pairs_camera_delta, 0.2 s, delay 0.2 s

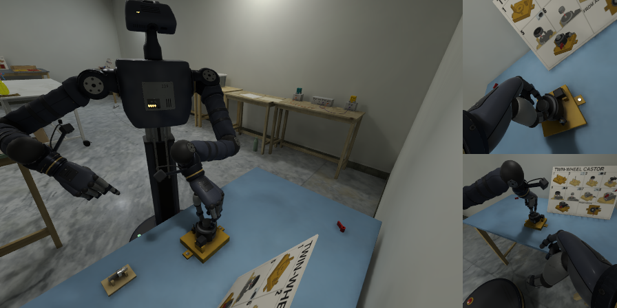R -390 106 658, 32 50 81, 82 29 -50, 45, tips 15 5 124, 15 88 125, 6 43 74, -10 40 66, -21 39 59. L -76 204 634, -5 90 44, -82 -29 50, 13, tips 15 -28 125, 16 -67 125, 6 -44 74, -10 -40 66, -21 -39 59. Base. Camera 549, 5 -90 -44

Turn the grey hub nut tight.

R: position x=+0 y=+0 z=+0 thumb thumb_x=+0 thumb_y=+0 thumb_z=+0 index index_x=+0 index_y=+0 index_z=+0 middle middle_x=+0 middle_y=+1 middle_z=-1 ring ring_x=+0 ring_y=+0 ring_z=+0 little little_x=+1 little_y=+0 little_z=+0 | L: position x=+0 y=+0 z=+1 rotation rx=-0.2 ry=+3.3 rz=+1.6 grip=-13 thumb thumb_x=+1 thumb_y=-11 thumb_z=-3 index index_x=+1 index_y=+11 index_z=-2 middle middle_x=+0 middle_y=+0 middle_z=-3 ring ring_x=+0 ring_y=+0 ring_z=-3 little little_x=+0 little_y=+0 little_z=-2 | base forward=+0 left=+0 turn_left=+0.0
